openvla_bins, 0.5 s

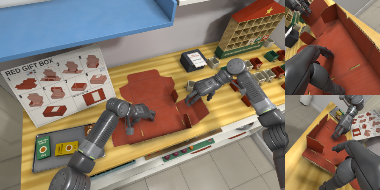R 271 30 820, -13 59 80, -95 15 -27, 96, tips 15 -12 123, 23 102 126, 6 107 125, -10 40 66, -22 39 60. L -1 133 845, -3 52 85, -94 27 -20, 92, tips 15 6 124, 23 -100 125, 6 -102 125, -10 -40 66, -22 -39 60. Base. Camera 795, 2 -56 -83

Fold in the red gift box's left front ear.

55 143 98 134 153 126 255 128 128 128 128 128 128 128 128 128 128 128 128 128 128 128 128 131 51 120 139 129 239 128 129 128 128 128 128 128 128 128 128 128 128 128 128 128 128 128 128
